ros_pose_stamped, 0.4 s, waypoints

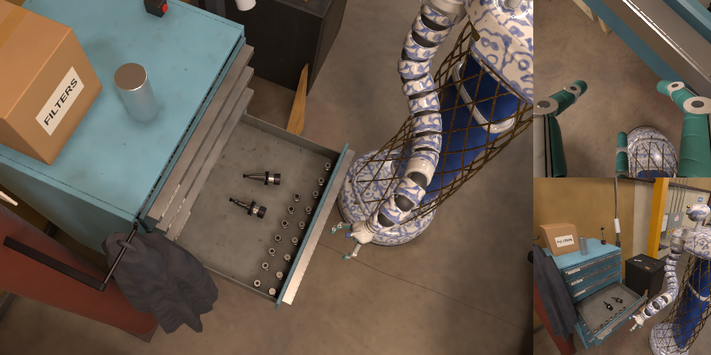R 589 325 113, 51 -1 -86, -41 -88 -23, 110, tips 0 -63 147, 54 31 147, -55 32 147. Camera 1083 645 2008, -15 -33 -93, -93 35 2
pose: {position: {x: 0.5895, y: 0.3255, z: 0.1126}, orientation: {x: -0.935, y: 0.237, z: -0.259, w: 0.058}}
gripper: {position: 0.1097}
thumb: {thumb_x: 0.0000, thumb_y: -0.0630, thumb_z: 0.1469}
index: {index_x: 0.0543, index_y: 0.0310, index_z: 0.1468}
middle: {middle_x: -0.0545, middle_y: 0.0317, middle_z: 0.1466}

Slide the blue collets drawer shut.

pose: {position: {x: 0.6007, y: 0.3131, z: 0.1133}, orientation: {x: -0.935, y: 0.237, z: -0.259, w: 0.058}}
gripper: {position: 0.1107}
thumb: {thumb_x: 0.0000, thumb_y: -0.0631, thumb_z: 0.1469}
index: {index_x: 0.0545, index_y: 0.0311, index_z: 0.1468}
middle: {middle_x: -0.0543, middle_y: 0.0319, middle_z: 0.1464}
